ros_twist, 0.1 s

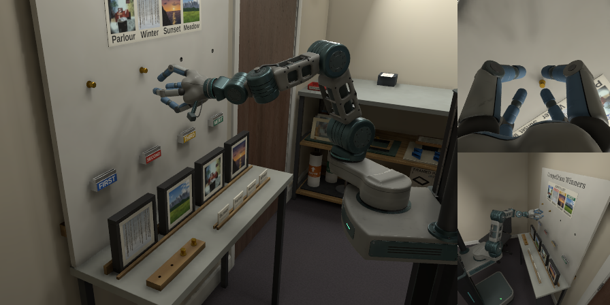R 736 -116 486, 91 -40 -13, 12 -6 99, 44, tips 0 -32 158, 31 0 157, 0 31 157, -32 0 158. Camera 447 1151 809, 6 -92 -38, -100 -7 1

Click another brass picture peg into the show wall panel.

twist: {linear: {x: -0.075, y: 0.121, z: -0.188}, angular: {x: 0.28, y: 0.62, z: -0.01}}
gripper: {position: 0.044}
thumb: {thumb_x: 0.000, thumb_y: 0.000, thumb_z: 0.000}
index: {index_x: 0.000, index_y: 0.000, index_z: 0.000}
middle: {middle_x: 0.000, middle_y: 0.000, middle_z: 0.000}
ring: {ring_x: 0.000, ring_y: 0.000, ring_z: 0.000}
